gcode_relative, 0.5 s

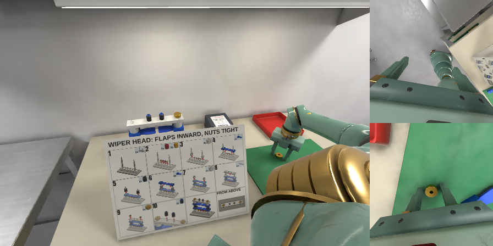R 131 -734 22, 1 0 -100, -100 1 -1, 44. L 424 304 402, 0 0 -100, 0 -100 0, 110. Base. Head -49 35. Camera 105 -66 568, 54 -61 -58, -75 -66 0

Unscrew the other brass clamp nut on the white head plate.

T1 G91 G1 X43.9 Y31.0 Z58.3 A0.0 B0.1 C1.8 S43.9
